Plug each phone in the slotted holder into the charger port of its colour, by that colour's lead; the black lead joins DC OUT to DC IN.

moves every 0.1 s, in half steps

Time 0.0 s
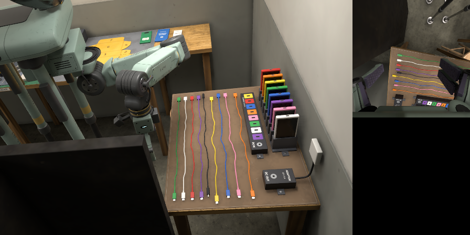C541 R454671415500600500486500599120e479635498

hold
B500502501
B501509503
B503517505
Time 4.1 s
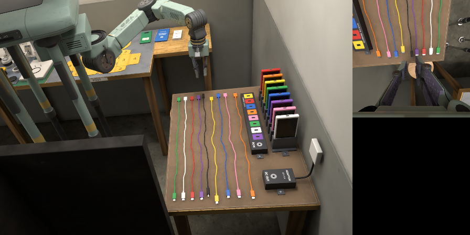C541 R502687536499600500401499511020e448637607

R520512538502486498500
R510506519
hold
R500500500500500500500
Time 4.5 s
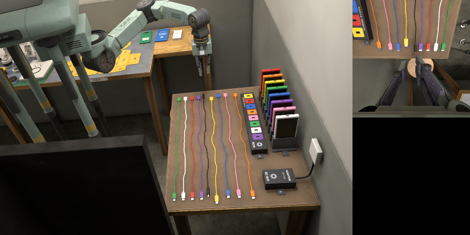C541 R505689541500600500400500504020e446637609

hold
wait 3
R494526497506502499500
R487554491512502501500
R485568490516502500500
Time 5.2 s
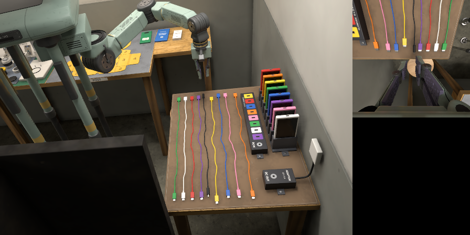C541 R504694540500600504400500505020e447638608

R485566490518500498500
R485556492516500498500
R489540493510502499500
R496520496
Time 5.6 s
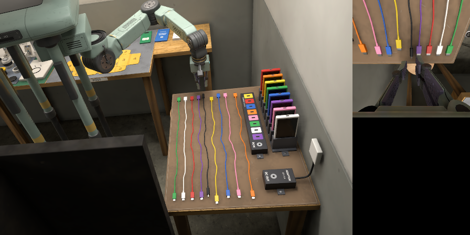C541 R501706538501599515400500506020e451640605

R498506498502500500500
hold
hold
hold
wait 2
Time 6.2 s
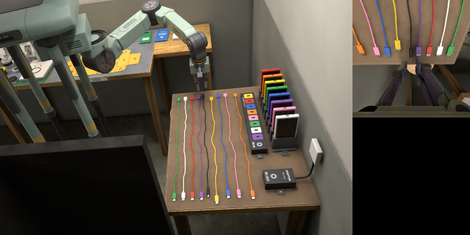C541 R501707538501599516400500506020e452640605

R500510480500500500495
R498518458
R498526442
R498528438498498500500
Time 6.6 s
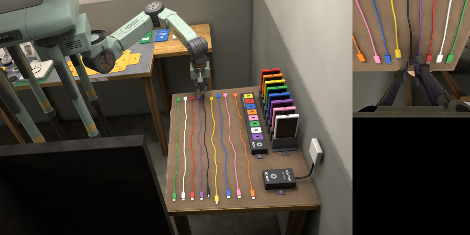C541 R500710531501599516400500506015e457641600

R499532456
R500534478
R499522494
R500508498
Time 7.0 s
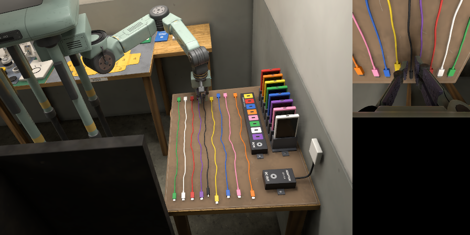C541 R500716525500599515400500505015e461644596

hold
hold
R500502500
R500506500
R500510500
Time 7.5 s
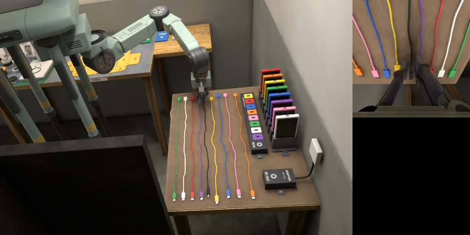C541 R500717525501599515400500505015e461645596

R500512500
R500510502
R500508502
R500504504
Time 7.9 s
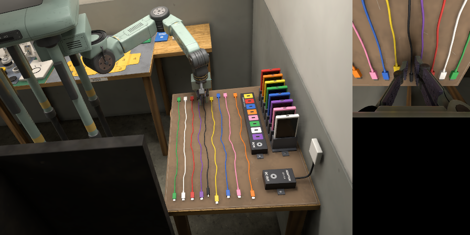C541 R500719525501599515400500505015e461646596

R499502508
R499502512
R499502512
R501500512
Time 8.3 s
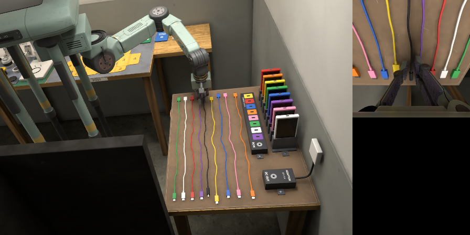C541 R500719527501599515400500505015e460646598

R501500512
R499500512
R499500512
R501500512
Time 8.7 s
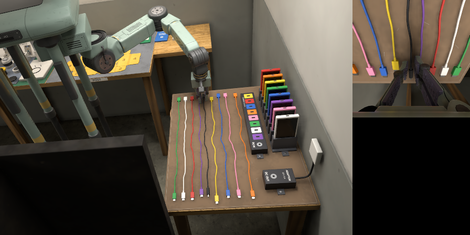C541 R500719529501599515400500505015e458646599

R501500512
R501500512
R501500512e495506507
R501500512
